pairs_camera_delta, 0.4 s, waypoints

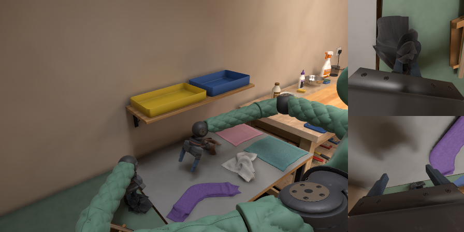R 68 264 1238, -34 93 16, 55 33 -77, 100. L -201 410 1097, 2 92 40, -80 25 -54, 15. Camera 856, -6 -90 -43

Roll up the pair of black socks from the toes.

R: position x=+0 y=+0 z=+0 rotation rx=-0.1 ry=+0.0 rz=+0.0 | L: position x=-12 y=+4 z=-5 rotation rx=-0.8 ry=-1.0 rz=+0.9 grip=-7
